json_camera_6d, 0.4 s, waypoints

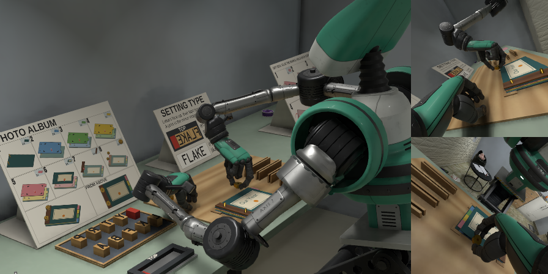R 94 132 1843, -1 95 31, 85 17 -50, 18, tips 16 29 124, 23 63 125, 6 62 125, -10 42 56, -22 41 51. L -41 182 1765, 32 70 64, -27 72 -64, 12, tips 15 -34 124, 21 -61 126, 4 -61 125, -12 -61 122, -28 -64 109. Base. Camera 1522, 0 -95 -31
{"right": {"position": [0.094, 0.132, 1.843], "rotation": [0.531, -0.261, 0.806, 0.847, 0.174, -0.502], "gripper": 0.018, "thumb": [0.016, 0.029, 0.124], "index": [0.023, 0.063, 0.125], "middle": [0.006, 0.062, 0.125], "ring": [-0.010, 0.042, 0.056], "little": [-0.022, 0.041, 0.051]}, "left": {"position": [-0.041, 0.182, 1.765], "rotation": [0.905, -0.032, -0.424, -0.275, 0.717, -0.640], "gripper": 0.012, "thumb": [0.015, -0.034, 0.124], "index": [0.021, -0.061, 0.126], "middle": [0.004, -0.061, 0.125], "ring": [-0.012, -0.061, 0.122], "little": [-0.028, -0.064, 0.109]}, "base": [0.000, 0.000, 0.000]}

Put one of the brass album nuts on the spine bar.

{"right": {"position": [0.105, 0.155, 1.737], "rotation": [0.025, -0.308, 0.951, 1.000, 0.016, -0.022], "gripper": 0.003, "thumb": [0.016, 0.039, 0.122], "index": [0.023, 0.058, 0.124], "middle": [0.006, 0.059, 0.124], "ring": [-0.010, 0.043, 0.056], "little": [-0.021, 0.041, 0.051]}, "left": {"position": [-0.042, 0.191, 1.767], "rotation": [0.905, -0.036, -0.424, -0.274, 0.713, -0.645], "gripper": 0.032, "thumb": [0.011, -0.014, 0.126], "index": [0.021, -0.061, 0.126], "middle": [0.004, -0.061, 0.126], "ring": [-0.012, -0.061, 0.122], "little": [-0.028, -0.064, 0.109]}, "base": [0.000, 0.000, 0.000]}
